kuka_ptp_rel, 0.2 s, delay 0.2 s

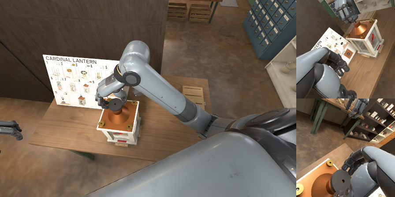R joints 16 19 -29 133 47 -98 -15, 413 -11 1141, -2 0 -100, 25 97 -1, 47, tips 17 12 123, 26 76 125, 6 75 124, -14 42 56. L joints 94 124 -121 120 -47 45 104, 386 330 1167, -1 1 -100, -50 87 1, 45, tips 17 -16 123, 26 -77 125, 6 -77 125, -13 -40 66. Torso joints 853. Base. Head -23 57. Camera 115 -26 1594, 50 -21 -84, -39 -92 0

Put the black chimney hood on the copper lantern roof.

R: PTP_REL {A1 -0.30, A2 0.12, A3 -0.36, A4 -0.27, A5 -0.32, A6 0.56, A7 -0.26}
R: GRIP(32.5)
L: PTP_REL {A1 0.00, A2 -0.01, A3 -0.05, A4 -0.08, A5 0.09, A6 0.03, A7 -0.13}
